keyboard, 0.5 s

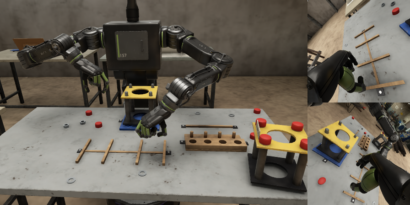R -257 339 955, 0 100 -1, 100 0 -7, 55, tips 15 12 125, 24 82 125, 6 82 125, -10 40 66, -21 39 59. L -19 475 774, 0 100 0, 99 0 15, 23, tips 16 -21 106, 17 -73 107, 6 -44 74, -10 -40 66, -21 -39 59. Base. Camera 1359, -1 39 92, 100 3 0

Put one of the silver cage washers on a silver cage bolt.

R> a1 L> a33 f46 s78 q7 thumb 0 4 2 index -1 -4 2 middle 0 0 2 ring 0 0 2
